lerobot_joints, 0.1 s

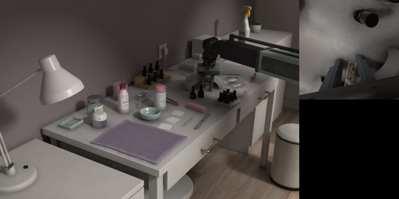R joints 21 197 -7 -80 35, 752 -301 14, 13 -17 -98, 82 57 1, 32. Torso joints 514. Camera -47 1411 709, 52 -77 -38, -83 -56 0
{"j1.pos": 21.0, "j2.pos": 197.2, "j3.pos": -6.8, "j4.pos": -79.6, "j5.pos": 35.0, "grip.pos": 29, "t1.pos": 514.3}

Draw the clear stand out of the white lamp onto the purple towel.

{"j1.pos": 21.5, "j2.pos": 195.3, "j3.pos": -7.1, "j4.pos": -79.8, "j5.pos": 36.5, "grip.pos": 30, "t1.pos": 514.1}
